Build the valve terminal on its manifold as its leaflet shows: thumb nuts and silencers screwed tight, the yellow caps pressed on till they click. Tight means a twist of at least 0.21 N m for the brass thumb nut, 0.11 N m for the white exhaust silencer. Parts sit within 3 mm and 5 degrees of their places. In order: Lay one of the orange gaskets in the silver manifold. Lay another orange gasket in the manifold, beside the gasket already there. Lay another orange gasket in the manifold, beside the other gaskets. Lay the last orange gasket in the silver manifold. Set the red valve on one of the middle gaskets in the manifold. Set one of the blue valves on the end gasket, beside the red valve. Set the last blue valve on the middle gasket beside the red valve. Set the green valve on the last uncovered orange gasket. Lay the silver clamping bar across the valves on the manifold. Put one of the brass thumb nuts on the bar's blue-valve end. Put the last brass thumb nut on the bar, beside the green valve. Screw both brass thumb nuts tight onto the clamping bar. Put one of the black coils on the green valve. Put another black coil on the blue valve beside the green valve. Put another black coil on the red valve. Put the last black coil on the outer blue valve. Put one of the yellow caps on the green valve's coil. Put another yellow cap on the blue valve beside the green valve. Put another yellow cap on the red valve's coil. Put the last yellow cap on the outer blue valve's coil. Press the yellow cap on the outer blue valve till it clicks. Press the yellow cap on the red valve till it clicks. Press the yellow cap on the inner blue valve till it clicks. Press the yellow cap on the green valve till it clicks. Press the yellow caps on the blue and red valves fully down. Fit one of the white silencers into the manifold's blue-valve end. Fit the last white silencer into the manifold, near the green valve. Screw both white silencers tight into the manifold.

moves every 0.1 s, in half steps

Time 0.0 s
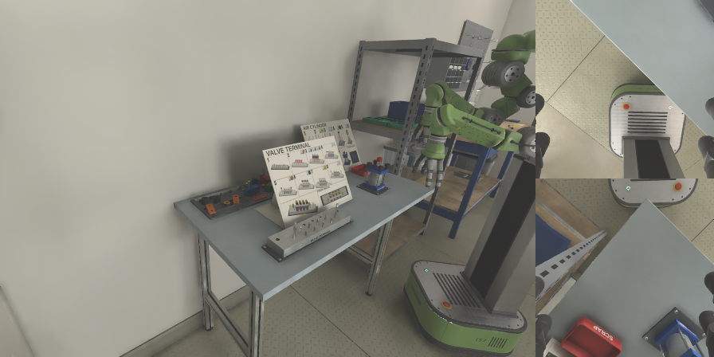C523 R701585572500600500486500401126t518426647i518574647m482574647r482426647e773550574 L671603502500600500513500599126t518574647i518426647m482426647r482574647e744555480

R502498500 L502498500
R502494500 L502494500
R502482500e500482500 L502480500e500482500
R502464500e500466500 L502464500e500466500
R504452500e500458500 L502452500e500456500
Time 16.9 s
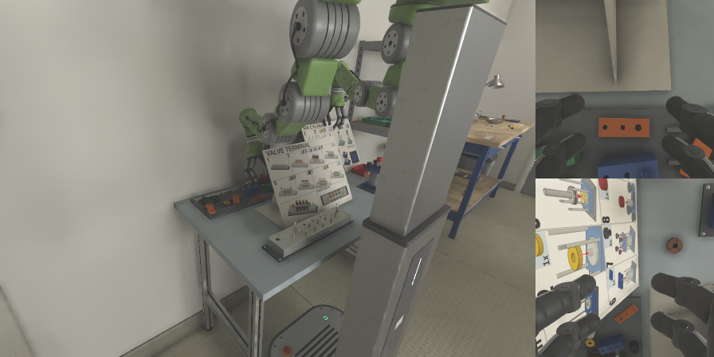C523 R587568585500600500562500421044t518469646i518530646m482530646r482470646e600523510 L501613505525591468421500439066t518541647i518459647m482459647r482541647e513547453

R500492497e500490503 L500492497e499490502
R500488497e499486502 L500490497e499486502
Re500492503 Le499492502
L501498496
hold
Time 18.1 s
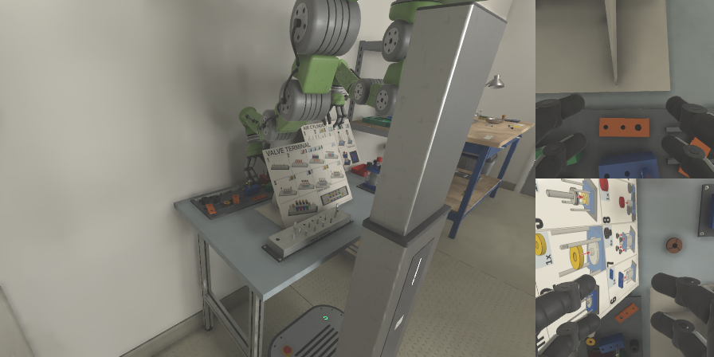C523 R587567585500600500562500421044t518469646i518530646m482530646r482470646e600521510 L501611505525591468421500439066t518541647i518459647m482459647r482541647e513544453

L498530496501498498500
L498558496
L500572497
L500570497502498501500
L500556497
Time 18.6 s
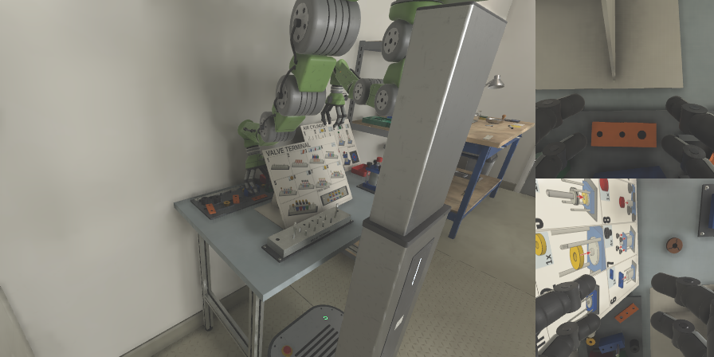C523 R587567585500600500562500421044t518469646i518530646m482530646r482470646e600521510 L501626505526591467422500438066t518541647i518459647m482459647r482541647e512546456

R501498496 L500538497
L500518497
hold
hold
hold
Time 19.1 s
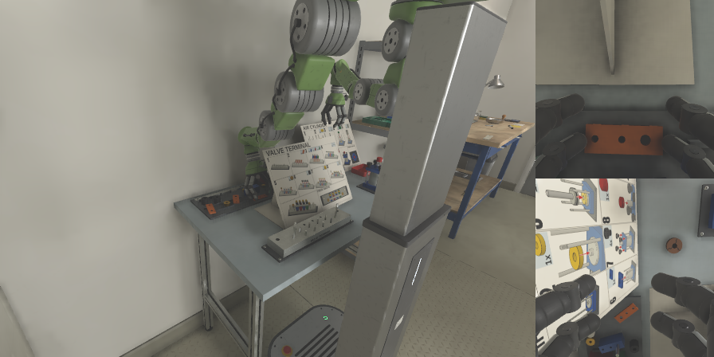C523 R587567585500600500562500421044t518469646i518530646m482530646r482470646e600521510 L501632505525591468422500438066t518541647i518459647m482459647r482541647e511546458

Lt500497500i500503500m500503500r500497500
Lt500495500i500505500m500505500r500495500
hold
Lt500496500i500505500m500501500r500495500
Lt500497499i500504499m500505499r500495499
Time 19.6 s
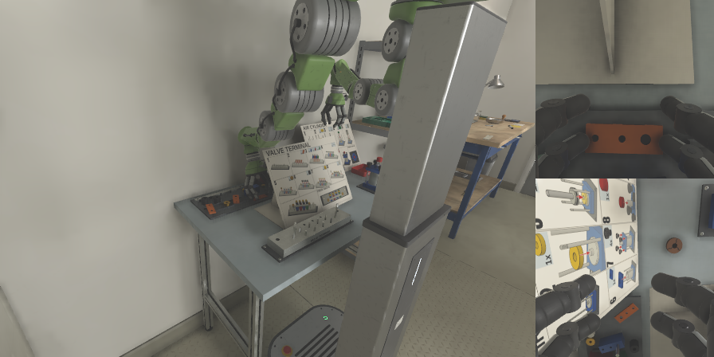C523 R587567585500600500562500421044t518469646i518530646m482530646r482470646e600521510 L501631505525591468422500438056t518536647i518464647m482461647r482538647e511546457

Lt500493499i500510499m500511499r500489499
Lt500490498i500514498m500517498r500484498
Lt500501501i500498501m500502501r500499501
L500494497t500504501i500494501
L501474496t500506501r500498500
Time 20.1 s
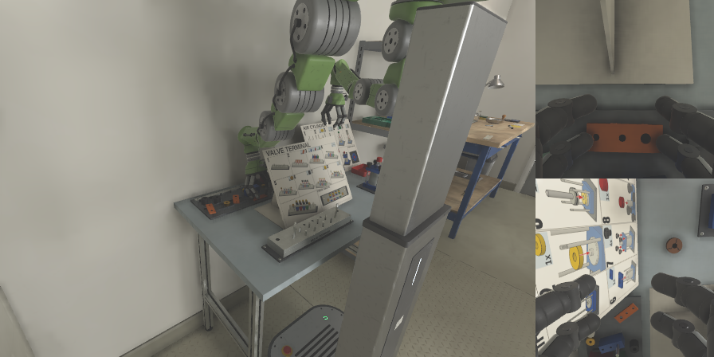C523 R587567585500600500562500421044t518469646i518530646m482530646r482470646e600521510 L501630505525591468422500438049t518533647i518468647m482465647r482536647e511546457

L501448496503500503500
L502420494509500508500
L504394493514500509500m500502499r500497500
L505380491518500513500
L505374494523500519500m500503499
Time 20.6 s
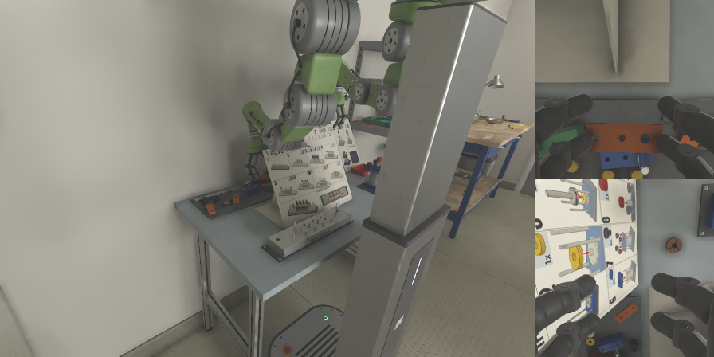C523 R587567585500600500562500421044t518469646i518530646m482530646r482470646e600521510 L501604504516597482422501437053t518534647i518466647m482464647r482536647e517550445

L506374492532502527500r500497499
L508374491537502531500
L513374485534506531500r500496499
L519378477531510529500
L533388460523518525500m500504500
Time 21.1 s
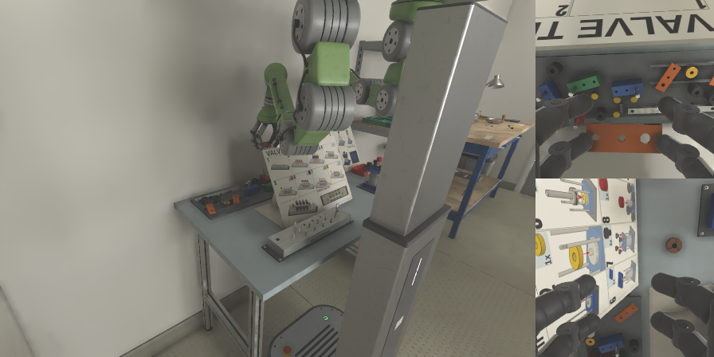C523 R587567585500600500562500421044t518469646i518530646m482530646r482470646e600521510 L504570501488598515418499442053t518534647i518466647m482464647r482536647e526547428

L547406440515528520500m500504499
L561444424503540515500r500495499
L573484413493550512500m500505499
L576524410484554510500
L570552413478556510500
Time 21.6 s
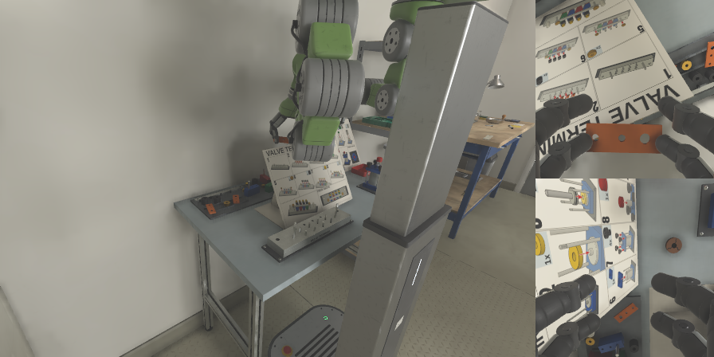C523 R587567585500600500562500421044t518469646i518530646m482530646r482470646e600521511 L522564480483597519403486482053t518534647i518466647m482464646r482536646e531543404

L563574422475556511500
L558588431473554511500m500506500r500494500
L555596437470552511500
L550600440467550509500
L548600443465548505500m500507499r500494499
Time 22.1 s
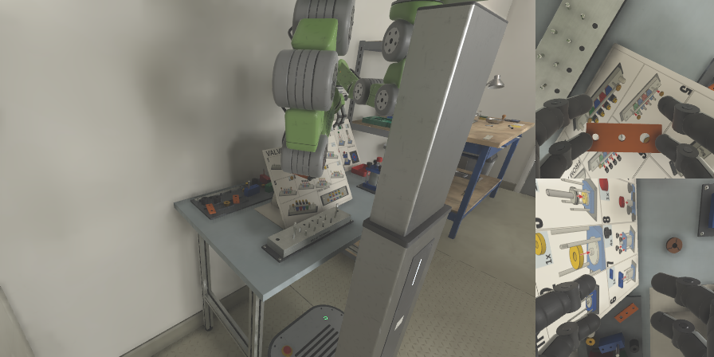C523 R587567585500600500562500421044t518469646i518530646m482530646r482470646e600521511 L537589462478597501409479536053t518534647i518466647m482464647r482535647e526547391

L546602445462548502500
L545602449460548498500
L543596452461546493500
L538578458468538494500m500507499r500493499
L527558468480530496500m500508499
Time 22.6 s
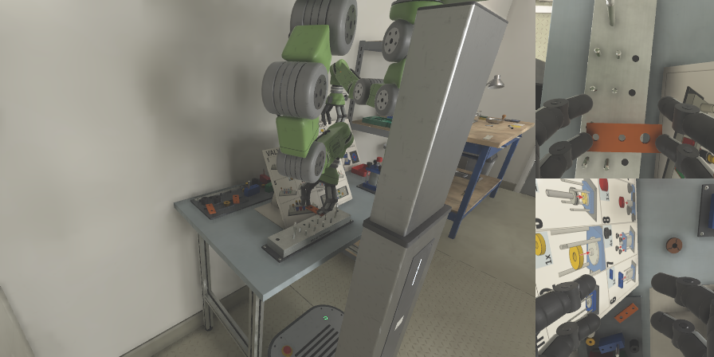C523 R587567585500600500562500421044t518469646i518530646m482530646r482470646e600521510 L548613450474594480430496572053t518534647i518466647m482464647r482536647e525552396

L515532482490518497500
Lr500493498
Lm500508498r500492498
hold
Lm500509498
L500500497
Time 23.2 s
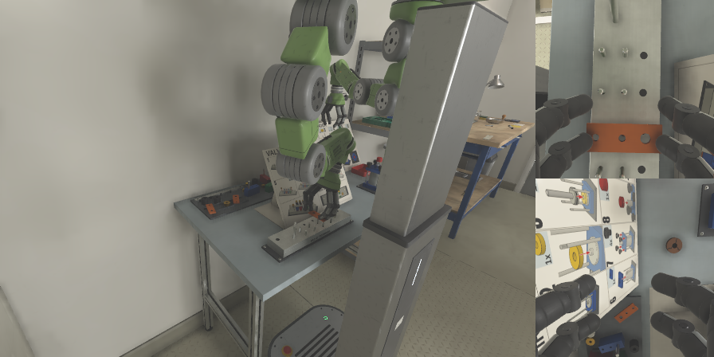C523 R587567585500600500562500421044t518469646i518530646m482530646r482470646e600521510 L549617447474594477436501577053t518534647i518466647m482464647r482536647e525553397

L501506498498500506500
L502510501495500509500r500491499
L502510501496500505500
L501508498
L500508497m500510499r500490499
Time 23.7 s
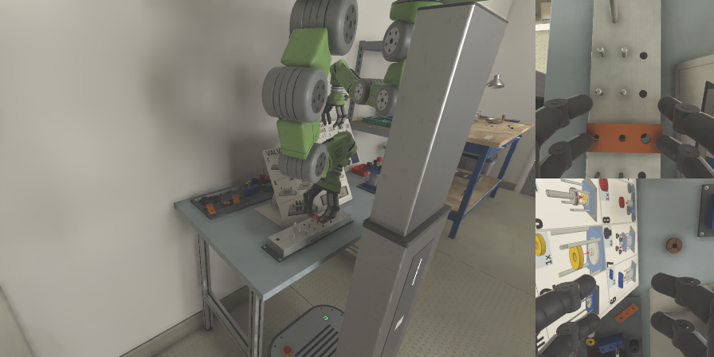C523 R587567585500600500562500421044t518469646i518530646m482530646r482470646e600521510 L550619448470592474436501577053t518534647i518466647m482465647r482536647e526554399

L500506497
Lr500490498
Lm500510498
L500500497r500489498
Lm500511498
hold
L501502498
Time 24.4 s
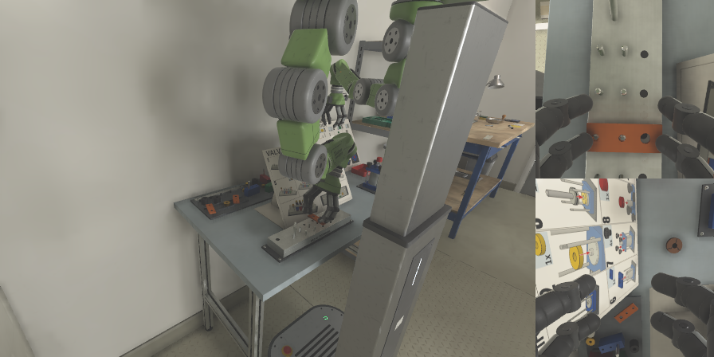C523 R587567585500600500562500421044t518469646i518530646m482530646r482470646e600521510 L550620448470592475436500577053t518534647i518466647m482464647r482536647e526554399

L500514497
L500526497r500488498
L501518498m500512498
L500506497
hold
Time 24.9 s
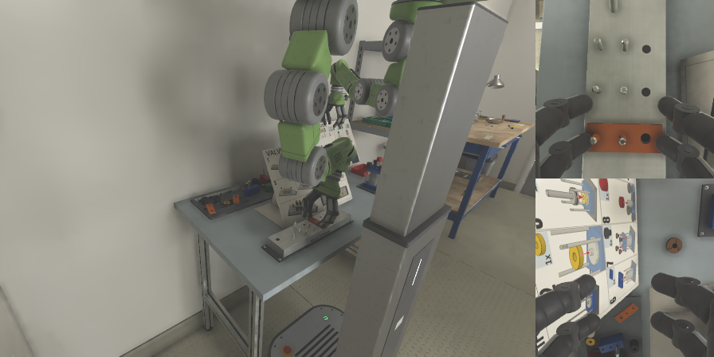C523 R587567585500600500562500421044t518469646i518530646m482530646r482470646e600521510 L550624448470592475436501577053t518534647i518466647m482464647r482536647e527556400

hold
Lr500487498
Lr500487497
L500502497m500513497
Lr500486497
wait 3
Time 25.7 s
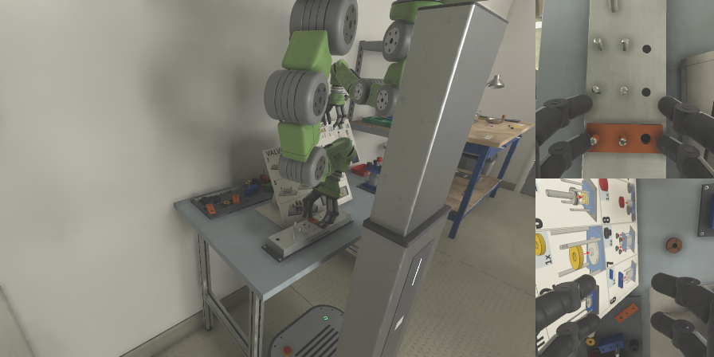C523 R587567585500600500562500421044t518469646i518530646m482530646r482470646e600521511 L550624448470592475436500577053t518534647i518466647m482464646r482536647e526556399

L498500499500498500500t500506500i500494500m500507498r500492498
Lt500508500i500492500m500505499r500494499
Lm500504499r500496499
L500498497500502500500t500503500m500503500r500497500
Lm500502500r500499500
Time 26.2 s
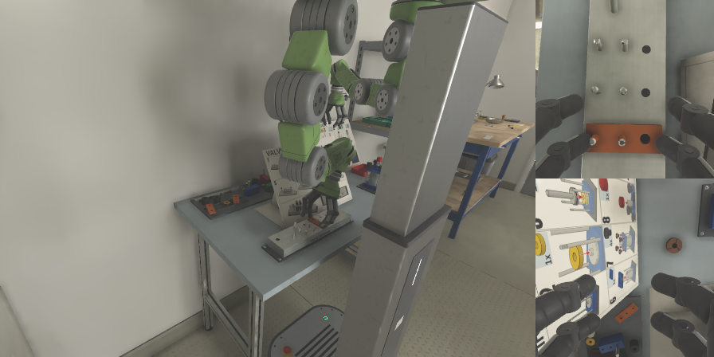C523 R587567585500600500562500421044t518469646i518530646m482530646r482470646e600521511 L549624448470592475436501577068t518542647i518458647m482464646r482536646e527556400

Lm500501500r500500499
Lm500499500r500501500
Lr500502500
Lm500498500r500504500
Lm500496500r500505500
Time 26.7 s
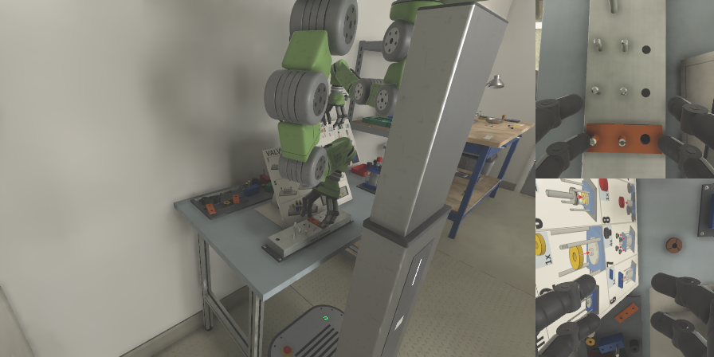C523 R587567585500600500562500421044t518469646i518530646m482530646r482470646e600521511 L549624448470592475436501577068t518542647i518458647m482462646r482538646e527556399

hold
Lm500496501
hold
Lm500499500
hold
L500496497
L500478497
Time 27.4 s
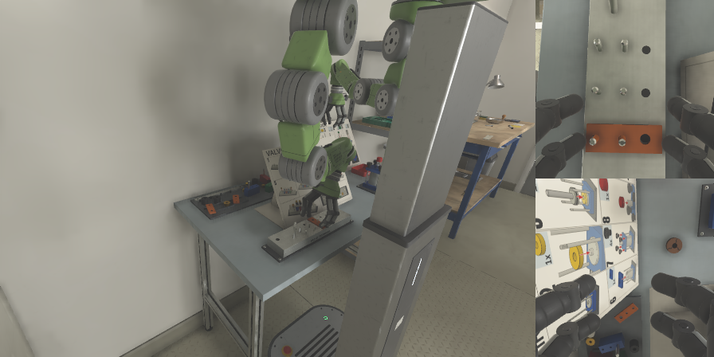C523 R587567585500600500562500421044t518469646i518530646m482530646r482470646e600521510 L549624448470592475436501577068t518542647i518458647m482459646r482541646e526556399

L500462497
L501472498
hold
L500500497
hold
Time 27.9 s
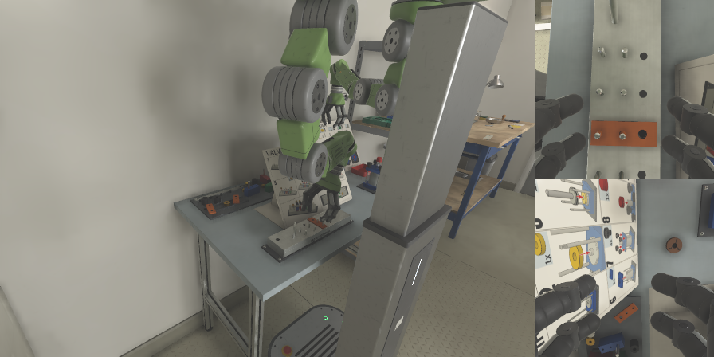C523 R587567585500600500562500421044t518469646i518530646m482530646r482470646e600521511 L550619448470592475436501577068t518542647i518458647m482458646r482541646e526554399

L498494499t500497500i500503500m500503500r500497501
L494472500503498503500t500492500i500508500m500508500r500491501
L486444507509494505500t500488500i500512500m500512500r500488500e496466492
L472422518522488511500t500488500i500512500m500512500r500488500e490456484
L456406528536484520500t500488500i500512500m500512500r500488500
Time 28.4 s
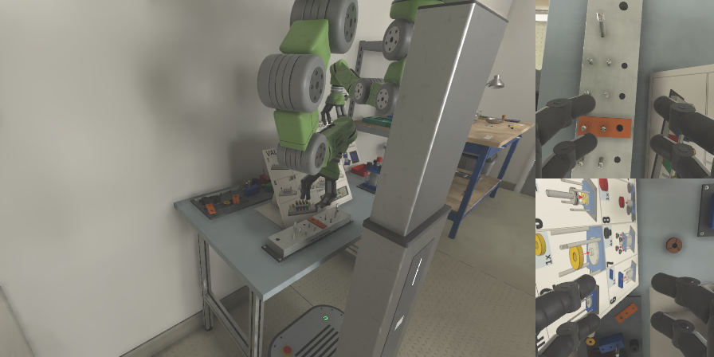C523 R587567585500600500562500421044t518469646i518530646m482530646r482470646e600521510 L545605451466593484431487572044t518529647i518470647m482470647r482529647e525547397

L449400533542482522500t500487500i500512500m500512500r500488500
L446398536546482520500t500492500i500512500m500511500r500489500
L445398537550482521500t500491497i500513496m500513496r500487496
L444398539550482521500t500498500i500502500m500501500r500498500
L441400542551484520500t500496499i500505499m500504499r500495499e489502483
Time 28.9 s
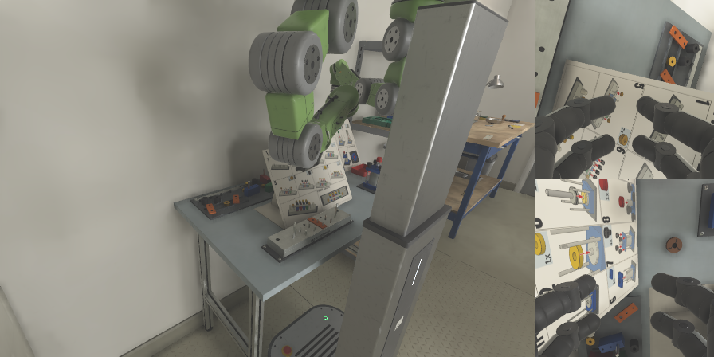C523 R587567585500600500562500421044t518469646i518530646m482530646r482470646e600521510 L529576463451585518427448545018t518517646i518484645m482483645r482516645e520540389

L436406545550486518500t500487495i500518493m500518493r500482493
L428414549539486507500t500500501i500500501m500500501r500501501
L423424555526486493500
L414442566510486482500
Re500498500 L407464571498486472500t500503501e556508599
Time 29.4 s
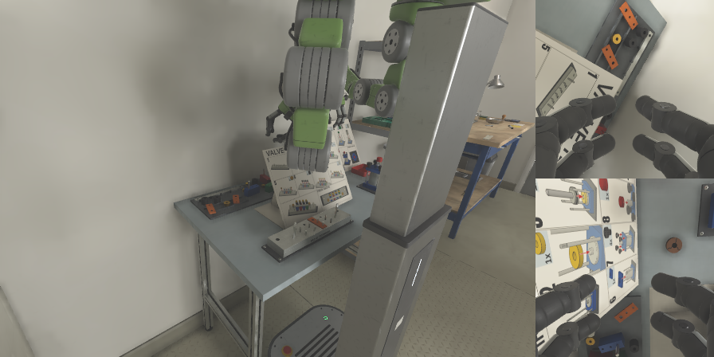C523 R587567584500600500562500421044t518469646i518530646m482530646r482470646e600521511 L508557479452583530419445521016t518516647i518484646m482484646r482516646e528544392

L403496572493484465500e526500616
L404532568491484464500e494496610
L414566553494482469500
L429592537499480473500
L444606523499480476500
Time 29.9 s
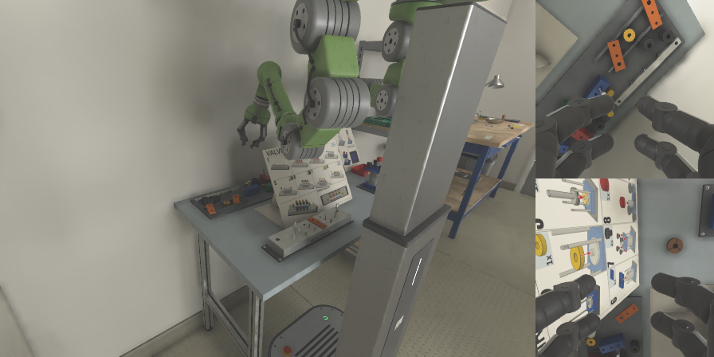C523 R587567585500600500562500421044t518469646i518530646m482530646r482470646e600521510 L486573494476595517404474508018t518517647i518483647m482483646r482517647e527547418

L456614515496480476500
L464618512492480475500
L467620509489480475500
L468620510485478477500
L470614508484480479500
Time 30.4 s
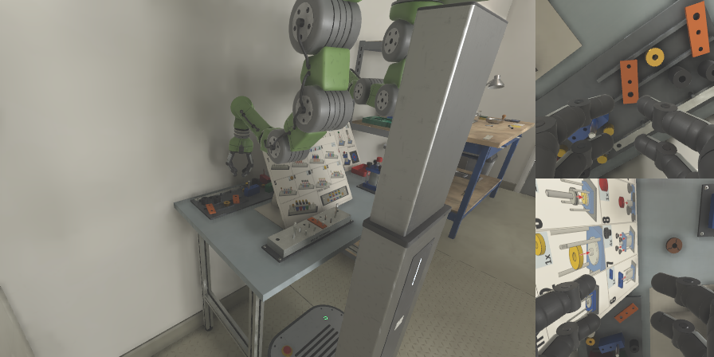C523 R587567585500600500562500421044t518469646i518530646m482530646r482470646e600521510 L478603497494600505400495492018t518517647i518483647m482483646r482517647e519553428

L474594507493482486500
L482570503503486497500
L493538499
L498510496504498501500
hold
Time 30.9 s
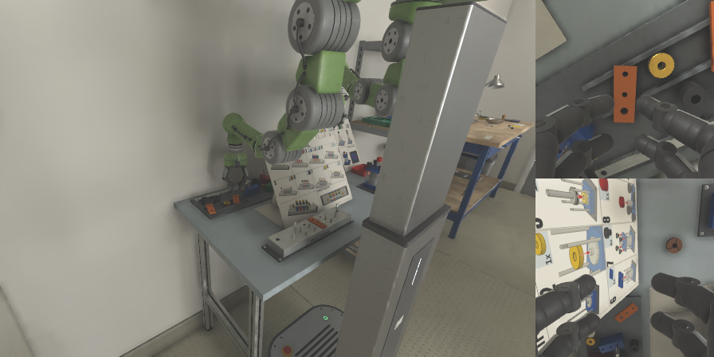C523 R587567585500600500562500421044t518469646i518530646m482530646r482470646e600521510 L474618498500600502402500483018t518517647i518483647m482483646r482517647e515555432

hold
hold
hold
L500500500
hold
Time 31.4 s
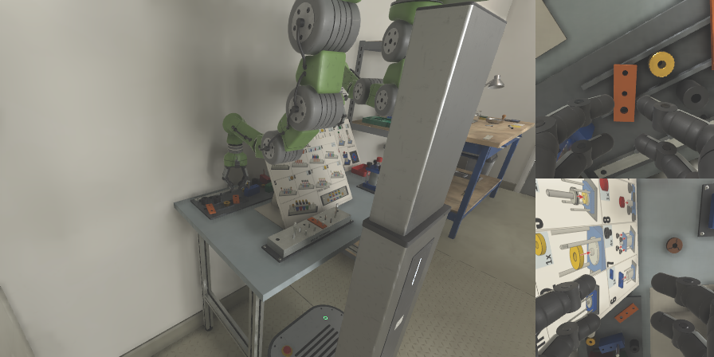C523 R587567585500600500562500421044t518469646i518530646m482530646r482470646e600521510 L474619499500600502402500483018t518517647i518483647m482483646r482517647e515555432

hold
hold
L501520498496500499500
L501542498493500499500
L500548500
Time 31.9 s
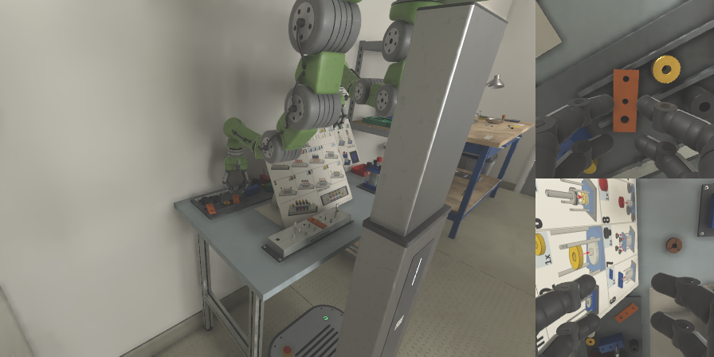C523 R587567585500600500562500421044t518469646i518530646m482530646r482470646e600521510 L474625499500600499402500483018t518517647i518483647m482483646r482517647e515555433

L500544500498500499500
L500532497
L501520496
L501510496
hold
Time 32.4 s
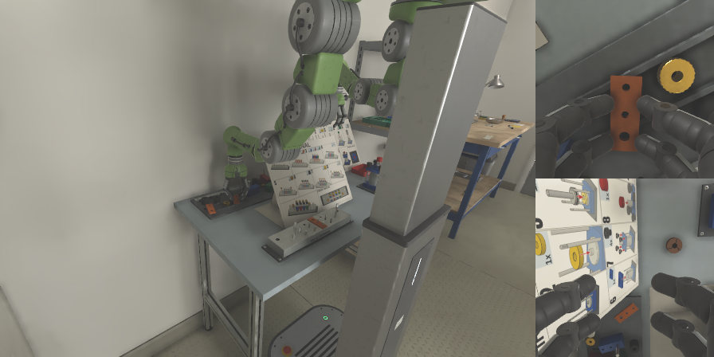C523 R587567585500600500562500421044t518469646i518530646m482530646r482470646e600521510 L474631499501600498402501483018t518517647i518483647m482483646r482517647e514556435

hold
hold
Lt500497500i500503500m500502500r500497500
Lt500495500i500505500m500504500r500495500
L500500497t500495500r500499500
Lt500494500i500506500m500505500r500501500
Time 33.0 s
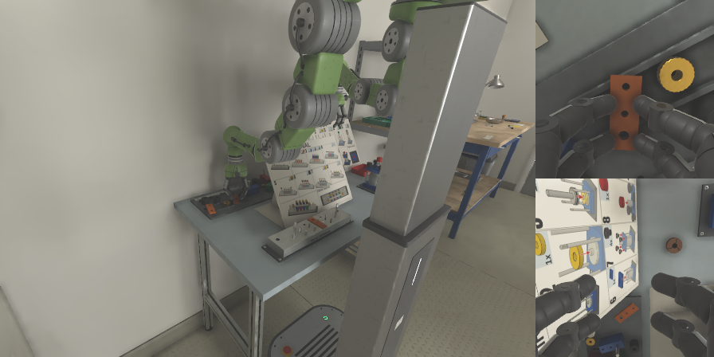C523 R587567585500600500562500421044t518469646i518530646m482530646r482470646e600521510 L474631499501600499402501483012t518514647i518485647m482484647r482515647e514556435

Lt500494500i500501500m500505500
Lt500498499i500503499m500502499r500497499
Lt500495497i500508496m500507497r500491497
Lt500492495i500514494m500512494r500486495
Lt500490495i500515493m500513494r500485494
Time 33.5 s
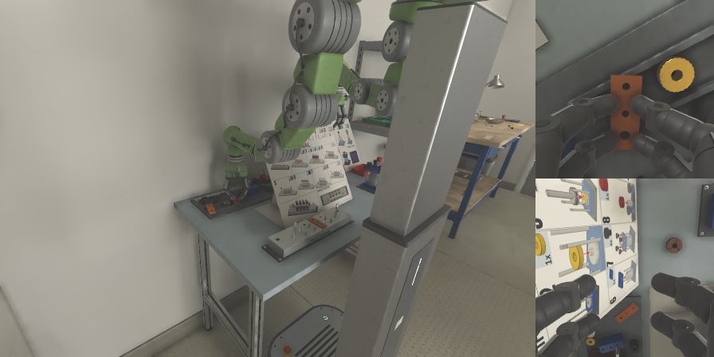C523 R587567585500600500562500421044t518469646i518530646m482530646r482470646e600521510 L474631499501600499402501483010t519512647i518486647m482486647r482515646e514556435

hold
L500496497t500490496
L501474496
L504446493500498500500
L509418486500496500500
L513394482500492500500
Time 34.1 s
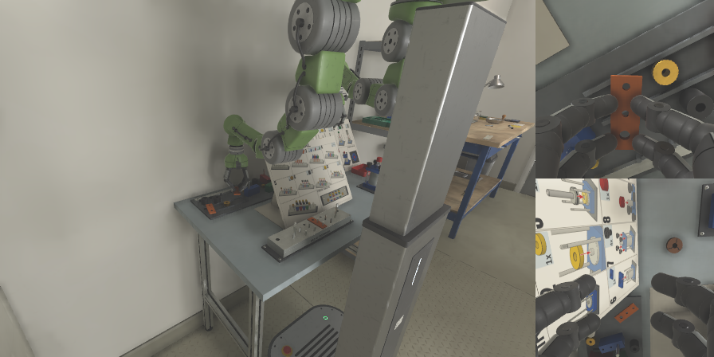C523 R587567585500600500562500421044t518469646i518530646m482530646r482470646e600521510 L475617497501600499402500480010t519512647i518486647m482486647r482515646e515555432

L517380480500490500500
L518374479502490501500
L521374475511490509500
L523374472518488515500
L528376463520488517500
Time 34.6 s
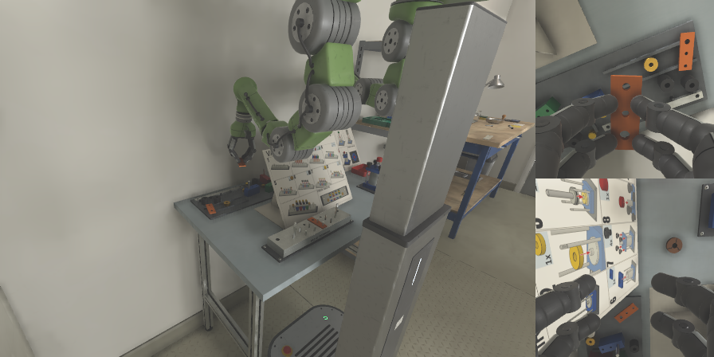C523 R587567585500600500562500421044t518469646i518530646m482530646r482470646e600521510 L480583491491599510405495470010t519512647i518486647m482486647r482515646e521550424

L536384454517488511500
L547400440513486506500e537458440
L560422428510486503500e543458424
L570460413506488502500
L577500405504488501500
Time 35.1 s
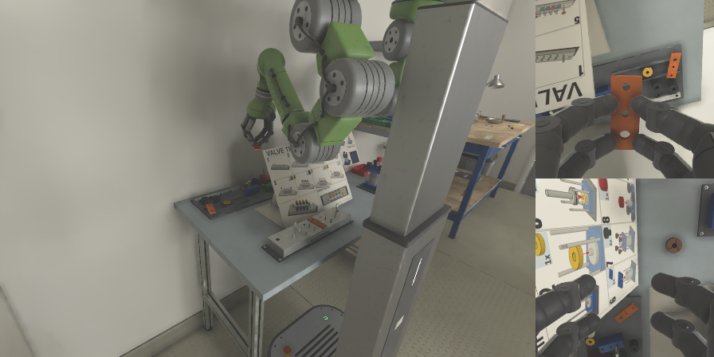C523 R587567585500600500562500421044t518469646i518530646m482530646r482470646e600521510 L494563475483597520409493459010t519512647i518486647m482486647r482515646e533544404

L576536407501488496500
L569564414496488492500
L560586425494488492500
L552598434492490491500
L550606440489490488500
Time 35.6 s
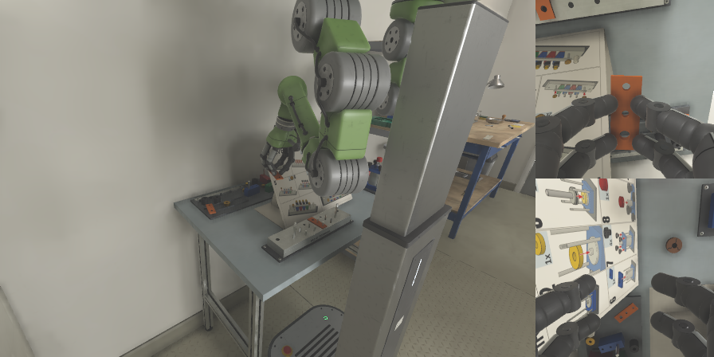C523 R587567585500600500562500421044t518469646i518530646m482530646r482470646e600521511 L512581453486598517414496449010t519512647i518486647m482486647r482515646e540551375

L551608449486488486500
L556606458481488482500
L565602466478488479500
L576592478486490486500
L584582490494490492500
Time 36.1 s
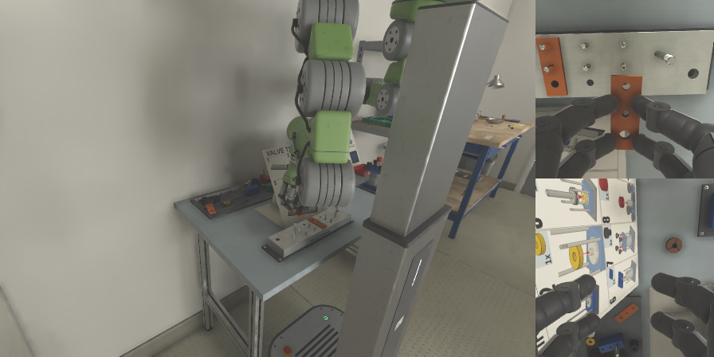C523 R587567585500600500562500421044t518469646i518530646m482530646r482470646e600521510 L529609443498600500420499440010t519512647i518486647m482486647r482515646e532552365

L578558500498490496500
L564536504503494497500
L539516504503496497500
L514504502
L503498500501500498500
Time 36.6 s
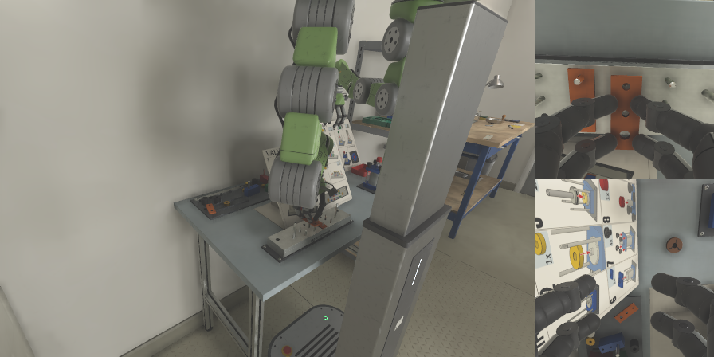C523 R587567585500600500562500421044t518469646i518530646m482530646r482470646e600521510 L543619443500600500424500435010t519512647i518486647m482486647r482515646e519555370

hold
L500500500
L500506500
L500510500
L500510500
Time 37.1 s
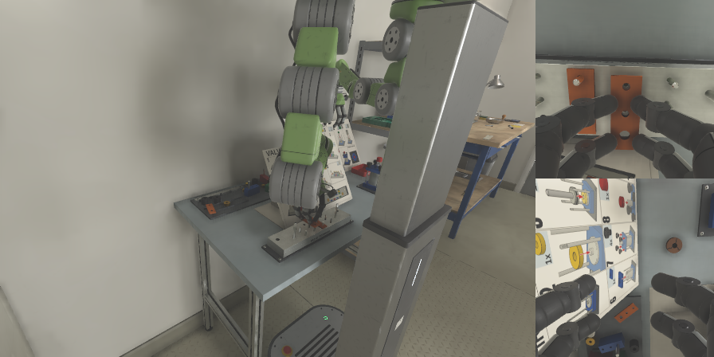C523 R587567585500600500562500421044t518469646i518530646m482530646r482470646e600521510 L543620444500600500423500436010t519512647i518486647m482486647r482515646e520555370

L501508498
L501508498
L500508497
L500506497
hold
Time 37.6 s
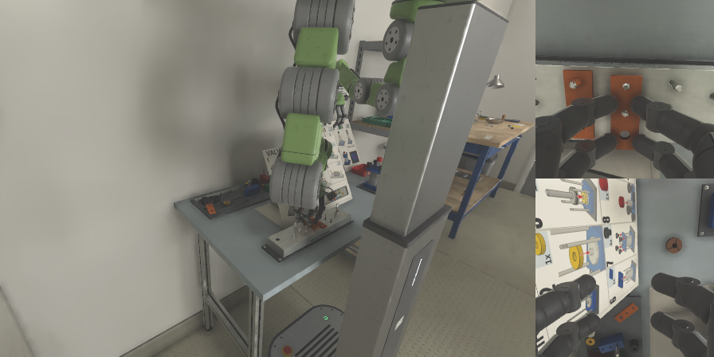C523 R587567585500600500562500421044t518469646i518530646m482530646r482470646e600521510 L543622444500600500423500436010t519512647i518486647m482486647r482515646e520555370

hold
L501498498
L501500498
L501514498
L501526498
L500518497
